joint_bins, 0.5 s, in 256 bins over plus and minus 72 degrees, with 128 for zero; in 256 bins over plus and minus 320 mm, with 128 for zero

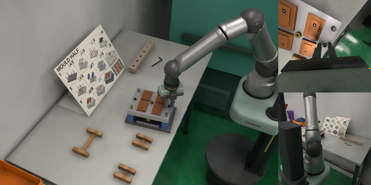R joints -53 29 -9 97 5 55 93, 409 383 975, 0 1 -100, -78 -62 0, 21. Torso joints 509. Base. Camera 140 1263 1991, 30 -63 -72, -90 -43 0

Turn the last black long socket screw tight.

145 128 150 128 114 128 37 48 128 128 128 128
